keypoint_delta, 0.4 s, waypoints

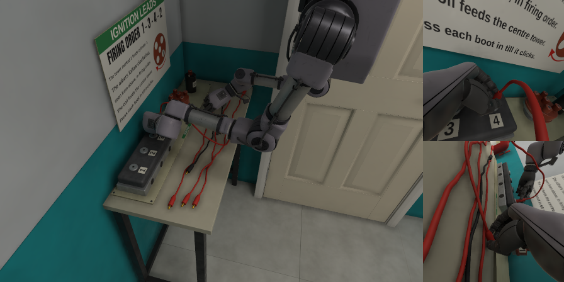R -10 831 1103, -54 80 27, -61 -15 -78, 10, tips 13 34 124, 22 60 125, 5 57 125, -11 40 65, -27 38 58. L -205 733 938, 17 58 80, 98 0 -21, 9, tips 16 -33 124, 21 -58 126, 5 -57 126, -12 -43 56, -28 -40 50. Base. Camera 1647, 0 68 74, 100 -1 0

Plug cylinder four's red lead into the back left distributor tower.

R501501500495499491507502507t505533486i499483494m500486493r500500494l500500496 L502502500491500502509500498t505470487i499516494m500517491r500501501l500500500
